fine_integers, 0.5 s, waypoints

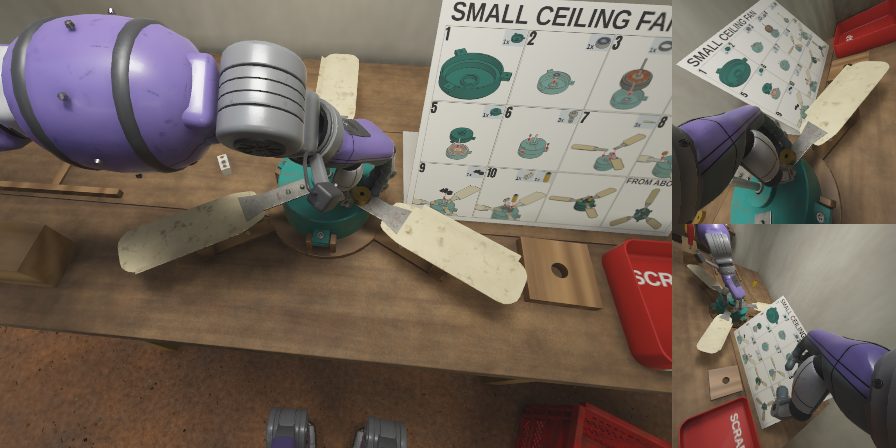R 364 -415 323, 0 -1 -100, 74 67 0, 16, tips 17 25 106, 17 69 108, 6 44 74, -10 40 66. L 416 -2 94, -1 1 -100, -67 74 1, 27, tips 15 -27 124, 24 -69 126, 6 -69 125, -10 -40 59. Base. Head 6 61. Camera 159 7 469, 48 5 -88, 10 -100 0
36413,-41514,32330,12680,28685,-58,1579,1670,2532,10615,1728,6871,10795,632,4350,7405,-986,4047,6601,41642,-213,9390,11227,-29309,-117,2672,1473,-2689,12383,2412,-6854,12563,650,-6868,12496,-992,-4025,5876,0,0,0,970,10704

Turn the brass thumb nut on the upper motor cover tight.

36412,-41560,32312,12682,28685,-56,1606,1664,2529,10608,1732,6861,10789,634,4309,7360,-985,4047,6611,41670,-448,9414,22381,-22074,25,1732,1469,-3169,12471,2410,-6254,12561,649,-6470,12545,-991,-4023,6598,0,3,-1,984,10695
